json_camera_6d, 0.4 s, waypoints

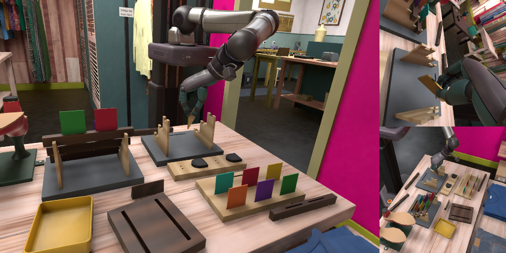R 7 -45 730, -6 81 59, -99 -12 6, 0, tips 15 40 125, 23 55 125, 6 53 126, -10 43 56, -22 42 51. Base. Camera 355, 6 -93 -36
{"arm": {"position": [0.007, -0.045, 0.730], "rotation": [-0.122, 0.579, -0.806, -0.991, -0.122, 0.063], "gripper": 0.000, "thumb": [0.015, 0.040, 0.125], "index": [0.023, 0.055, 0.125], "middle": [0.006, 0.053, 0.126], "ring": [-0.010, 0.043, 0.056], "little": [-0.022, 0.042, 0.051]}, "base": [0.000, 0.000, 0.000]}

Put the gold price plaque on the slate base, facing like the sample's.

{"arm": {"position": [-0.029, -0.051, 0.775], "rotation": [-0.619, 0.485, -0.618, -0.780, -0.288, 0.555], "gripper": 0.000, "thumb": [0.016, 0.058, 0.118], "index": [0.022, 0.046, 0.122], "middle": [0.005, 0.042, 0.120], "ring": [-0.011, 0.042, 0.056], "little": [-0.021, 0.041, 0.052]}, "base": [-0.001, 0.000, 0.000]}
